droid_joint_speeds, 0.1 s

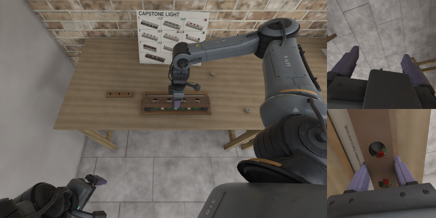R joints 87 72 -106 109 -72 -2 88, 381 -395 905, -6 7 -100, -62 78 9, 52. L joints 140 21 -132 134 -45 21 -155, 340 121 1077, 0 0 -100, 20 -98 0, 94. Torso joints 456. Base. Head -52 63. Camera 199 -49 1569, 28 -36 -89, -79 -62 0

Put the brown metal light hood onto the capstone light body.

[-0.06, -0.02, -0.02, -0.02, 0.07, -0.03, -0.01, 0.56, 0.00, 0.00, 0.00, 0.00, 0.00, 0.00, 0.00, 0.00, 0.000, 0.000, 0.000, 0.00, 0.00, 0.00]
